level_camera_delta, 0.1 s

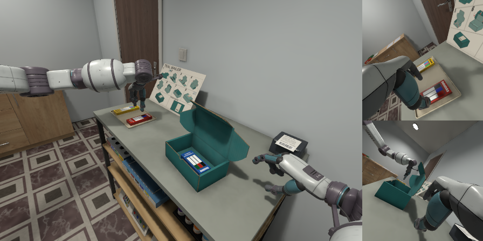R 295 409 401, -34 75 57, -37 -67 65, 45, tips 21 13 153, 21 103 155, 9 54 93. L -226 408 892, 0 100 0, 67 0 -75, 39, tips 21 -17 153, 21 -98 154, 9 -54 93. Base. Camera 509, 3 48 88, 100 -5 0

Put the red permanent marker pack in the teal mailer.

R500500500t500500500i500501500m500500500 L500531499500500500499t500500500i500500500m500500500 B500500500
